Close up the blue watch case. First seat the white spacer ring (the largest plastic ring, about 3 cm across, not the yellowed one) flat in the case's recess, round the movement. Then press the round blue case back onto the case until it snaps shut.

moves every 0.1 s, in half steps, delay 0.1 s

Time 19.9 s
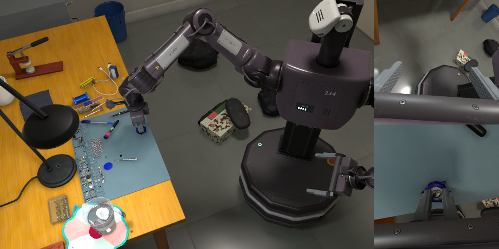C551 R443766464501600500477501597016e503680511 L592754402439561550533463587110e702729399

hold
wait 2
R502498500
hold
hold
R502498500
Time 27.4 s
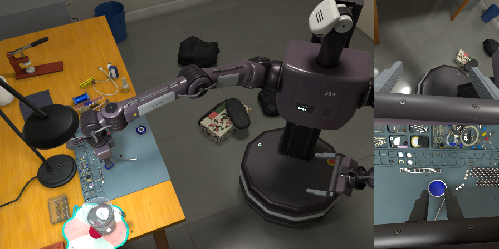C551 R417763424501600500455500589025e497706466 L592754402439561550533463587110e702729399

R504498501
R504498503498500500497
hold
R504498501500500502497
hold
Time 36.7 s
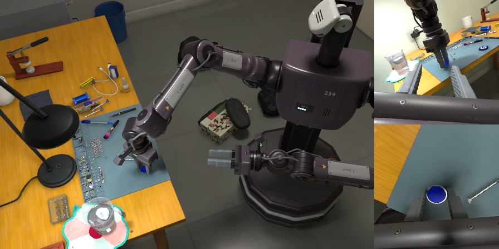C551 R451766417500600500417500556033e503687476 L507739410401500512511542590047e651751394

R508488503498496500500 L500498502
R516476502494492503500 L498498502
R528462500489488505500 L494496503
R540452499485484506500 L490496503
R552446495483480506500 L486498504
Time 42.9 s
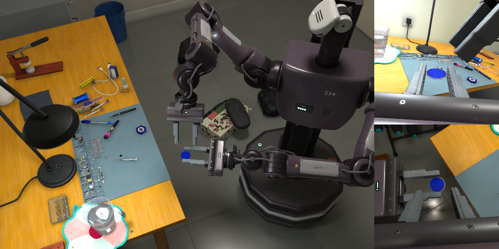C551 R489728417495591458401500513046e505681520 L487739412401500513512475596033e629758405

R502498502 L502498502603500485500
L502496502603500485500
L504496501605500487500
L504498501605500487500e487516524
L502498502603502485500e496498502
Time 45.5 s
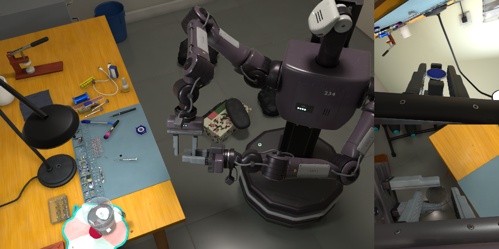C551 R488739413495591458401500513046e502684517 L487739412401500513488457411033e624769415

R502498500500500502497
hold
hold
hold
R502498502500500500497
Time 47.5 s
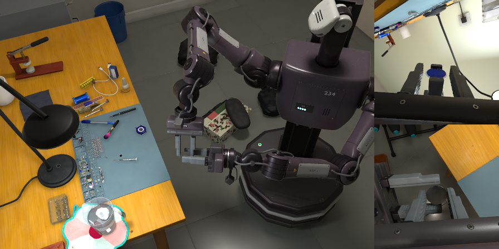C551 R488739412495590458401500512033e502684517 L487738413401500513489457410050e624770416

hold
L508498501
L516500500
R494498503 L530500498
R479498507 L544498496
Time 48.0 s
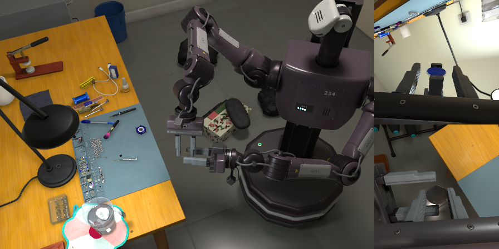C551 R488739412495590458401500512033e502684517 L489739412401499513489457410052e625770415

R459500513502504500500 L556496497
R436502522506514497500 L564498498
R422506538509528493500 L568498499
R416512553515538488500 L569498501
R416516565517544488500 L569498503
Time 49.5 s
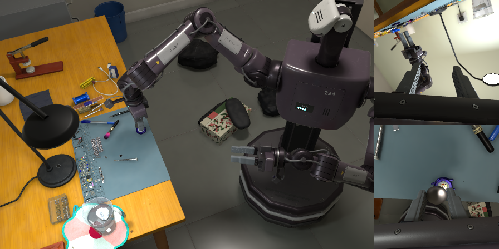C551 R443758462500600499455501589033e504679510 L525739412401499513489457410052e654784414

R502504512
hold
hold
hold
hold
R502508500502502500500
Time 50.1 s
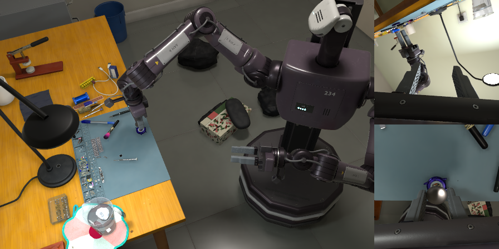C551 R443759464500600499456501590033e504679511 L526739412401499513489457410052e654785414

R502518500
R502522500
R502518502500500502500
R502514502
R502512502
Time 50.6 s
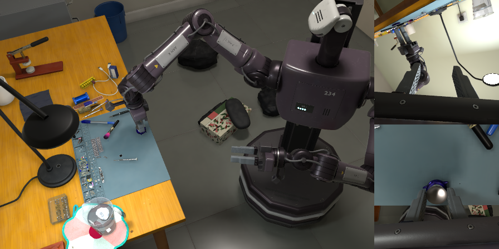C551 R443763464500600500457500590033e503681511 L525739413401499513489457410052e654785414

R502508502
R502504502
R502502502
hold
hold
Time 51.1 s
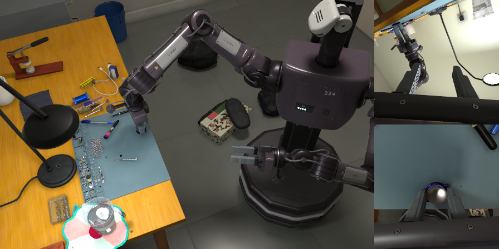C551 R443766464500600500457499590033e502682512 L526739413401499513489457410052e654785414

hold
R502498500
R502498500498498498500
R502500500
R502500502500500500500
R502500502
R504500501
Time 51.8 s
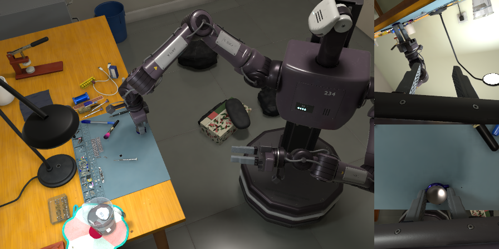C551 R443766464500600500456500590033e502683512 L526739413401499513489457410052e654785414

hold
hold
R502500500
hold
R502500500500500500504
hold
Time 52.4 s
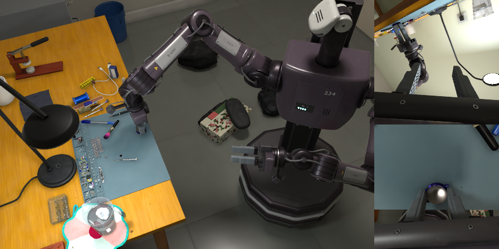C551 R443767464500600500456500590033e502683511 L526739413401499513489457410052e654785414

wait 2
R502500502
R502500502
hold
R502496502
R502494502
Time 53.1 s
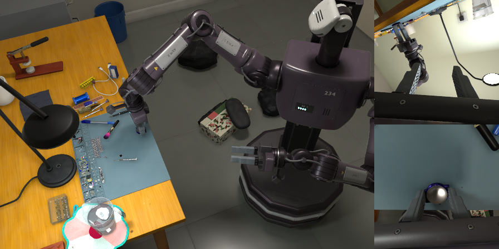C551 R443767464500600500456500590037e502683511 L526739412401499513489457410052e654785414

R502490502
R502488502
R502488500
R502490500
hold
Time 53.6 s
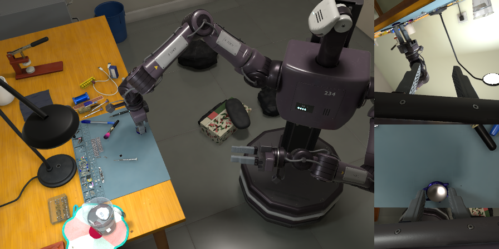C551 R443765464500600500456500590037e502682511 L526739413401499513489457410052e654785414

hold
hold
R502498502500500500477
hold
hold
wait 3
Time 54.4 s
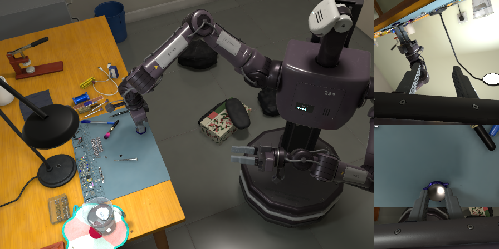C551 R443764464500600500456500590019e502682511 L526739413401499513489457410052e654785414

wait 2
R502500502
R502502502
R502504504
R502504502
R502506502
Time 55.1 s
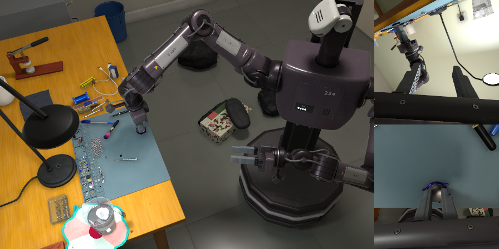C551 R443765464500600500456500590014e502682511 L526739412401499513489457410052e654785414

R504508501
R504510501
R504516501
R502520502
R502526502
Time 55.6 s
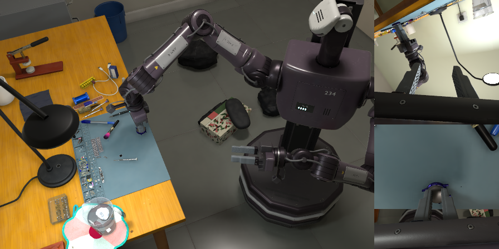C551 R443766464500600500456500590014e502683512 L526739413401499513489457410052e654784414

R502530502
R502534502500500498500
R502536502
R502538504
hold
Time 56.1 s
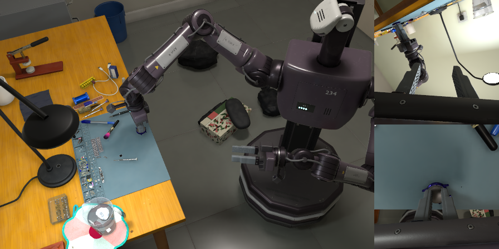C551 R443766464499600499456500590014e501683512 L526738413401499513489457410052e654784414

hold
hold
R502542504
R502544504
R502546504
R504548503
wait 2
R504536503
R504524503
R504510503
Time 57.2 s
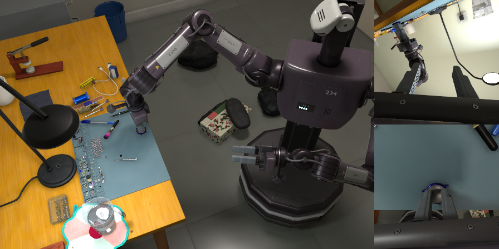C551 R443766464498600499456500590014e501683511 L526738413401499513489457410052e654784414

R504498503
R504492503
R504486503498500502540 L504496503500500500500
R506474501497502506540
R508468501496504513540
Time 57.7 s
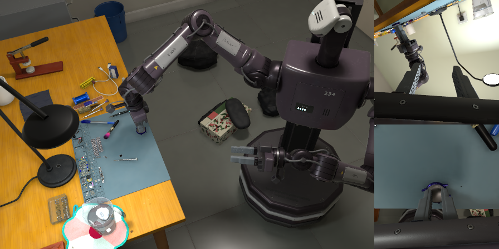C551 R443765464500600500456500590014e502682512 L525739412401500513489457410052e654785414

R510464503491508521540
R513462504487510526540
R513462506487510528540
R515464504490510530532
R514466502491508527500
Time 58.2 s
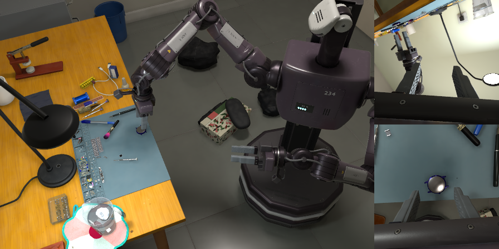C551 R445756465480598491463500593063e509681528 L526738413401500513489457410052e654784414

R510470503491508523500
R508478503494506517500
R506486503498504512500
R504492501499502506500
hold
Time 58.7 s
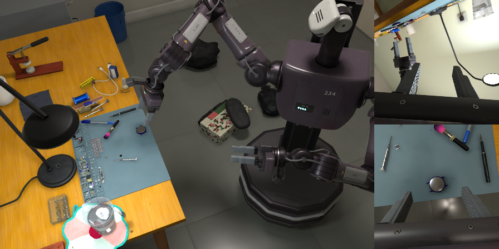C551 R447749465460591487469500595080e515681537 L526739413401500512489457410052e654784414

R502498502
hold
hold
hold
hold
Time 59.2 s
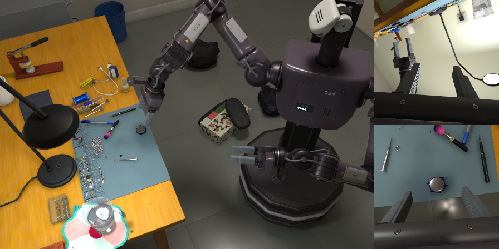C551 R447749465460591487469500595080e515681538 L526739413401500512489457410052e654784414

hold
hold
hold
hold
hold
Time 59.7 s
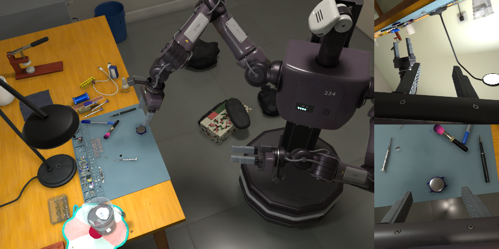C551 R447749465460591487469500595080e515681538 L526739413401500512489457410052e654784414

done
